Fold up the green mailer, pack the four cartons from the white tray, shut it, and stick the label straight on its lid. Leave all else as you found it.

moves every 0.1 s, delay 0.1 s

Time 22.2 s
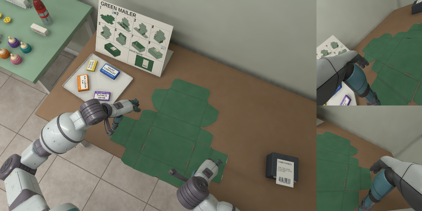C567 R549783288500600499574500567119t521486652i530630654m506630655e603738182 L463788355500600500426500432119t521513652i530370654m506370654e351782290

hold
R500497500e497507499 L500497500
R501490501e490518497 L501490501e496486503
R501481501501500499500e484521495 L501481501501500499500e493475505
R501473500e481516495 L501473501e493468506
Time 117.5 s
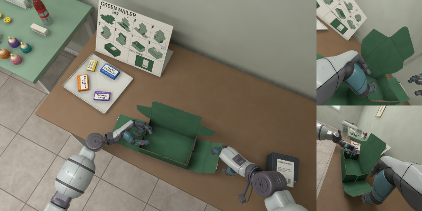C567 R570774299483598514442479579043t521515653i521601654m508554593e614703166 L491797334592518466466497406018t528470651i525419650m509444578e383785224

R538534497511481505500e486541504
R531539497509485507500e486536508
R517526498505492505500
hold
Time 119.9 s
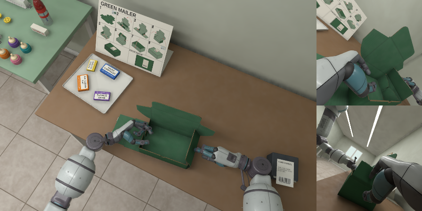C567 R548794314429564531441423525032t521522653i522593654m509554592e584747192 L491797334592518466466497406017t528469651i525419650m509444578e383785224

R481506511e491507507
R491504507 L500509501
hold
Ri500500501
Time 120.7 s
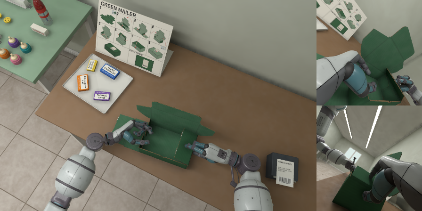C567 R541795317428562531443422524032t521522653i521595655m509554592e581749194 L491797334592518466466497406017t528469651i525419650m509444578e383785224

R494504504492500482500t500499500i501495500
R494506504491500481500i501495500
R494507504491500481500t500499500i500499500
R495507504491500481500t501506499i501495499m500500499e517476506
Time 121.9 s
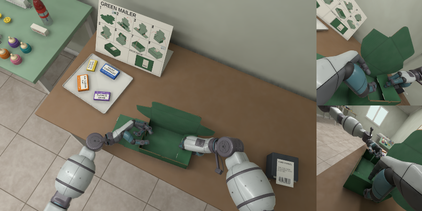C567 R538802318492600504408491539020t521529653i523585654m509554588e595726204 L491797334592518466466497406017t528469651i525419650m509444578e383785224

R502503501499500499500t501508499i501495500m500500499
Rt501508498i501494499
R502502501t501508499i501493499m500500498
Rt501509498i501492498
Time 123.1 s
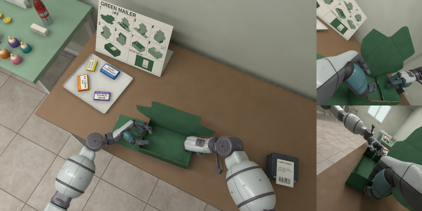C567 R540803317494600502408494539007t522539652i524576653m509554584e595725205 L491797334592518466466497406018t528469651i525419650m509444578e383785224

R502502500t502514497i502488497m500500499
R502502500t502515496i502486496
Rt502516495i502484495m500501499
Rt503517495i503482494m500501499
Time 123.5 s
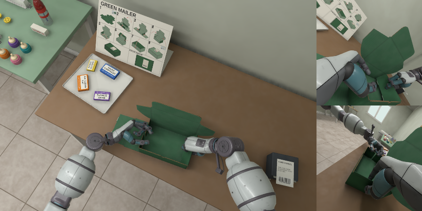C567 R541803317494600502408494539005t522541652i524577654m509554583e595725204 L491797334592518466466497406018t528470651i525419650m509444578e383785224

Rt503517495i503481494m500501498
Rt503518495
Rt503519494i503479493
Rt504521493i504478492m500500499
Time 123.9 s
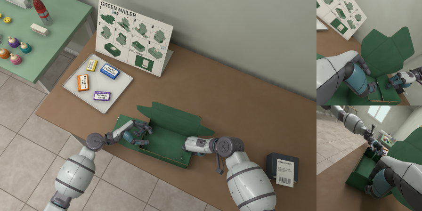C567 R541803317494600502408494539004t522541652i524576654m509556581e595725204 L491797334592518466466497406018t528470651i525419650m509444578e383785224

L500506500t495492498i499503499
Rt504522492i504476491m500500499 L500499500t496489497i500505498
Rt504523492i504475491m500500499 L501492499
L501485499i500503499
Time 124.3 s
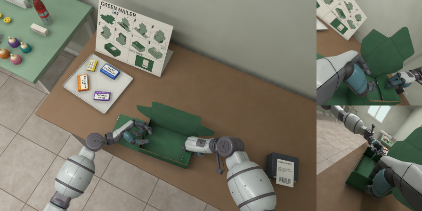C567 R541803317494600502408494540003t522542652i524576654m509556580e596725204 L491796334592518466466496406009t526462649i525422649m509444578e383785224

L499480499502502504500
L496476499507504514500t499500500
L494477500510505518500t497528503i497476500m500501514
L495487500507504512500t498525498i498479496
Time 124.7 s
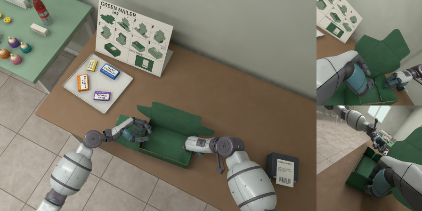C567 R541803317494600502408494539003t522542652i524575654m509556580e596724204 L489787334587533464463498407012t524464649i524419649m509445581e374782230

Lt499519495
Li500496496m500500504
Lt500500495
R500500500 L500499500501500501500t501499498
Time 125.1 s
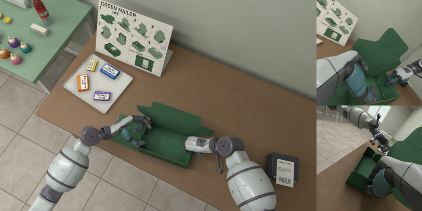C567 R541803317494600502408494539003t522542652i524575654m509556580e596724204 L489786334585537464461499408038t523483644i523403644m509446593e372781231

R500500499 L498495500503501506500t498499498
R501500499501500501500 L497490500505503511500t500500499
L496488500507504513500t500500499
L498489500508504515500
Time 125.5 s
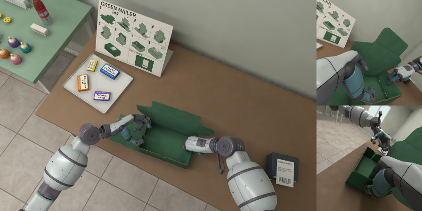C567 R541802317493600503408493539003t522542652i524575654m509556580e596725203 L487784334579550464459500409037t522481642i523403644m509446593e368779236

L504491498510505519500
L510494497513507523500
L517500496514508526500
L521504495515508527500
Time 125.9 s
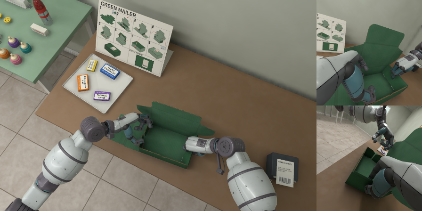C567 R541802317493600503408493539003t522542652i524575654m509556580e596725203 L489782333558576469452501412037t523481642i523403644m509446593e366773248

L523505494515507527500
L522508494515507526500
L520513494513506522500
L516521494510505517500
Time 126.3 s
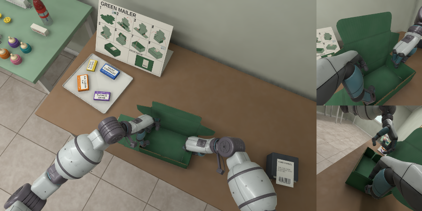C567 R541803317493600503408493539003t522542652i524575654m509556580e596725204 L496786332528594481445500417037t523481642i523403644m509446593e372770258

Rt505523492m500500499 L511534495506503510500
L506544497
L504550497
L503547498
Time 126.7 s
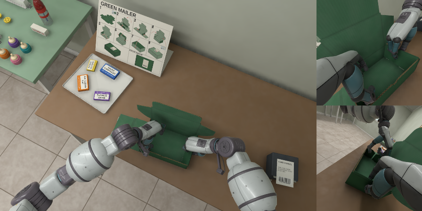C567 R541803317493600503408493539003t522542652i524575654m509556579e596725204 L499802331516598487442498419037t523481642i523403644m509446593e378771258

L503540498
L501532499
L501524499
L500518499
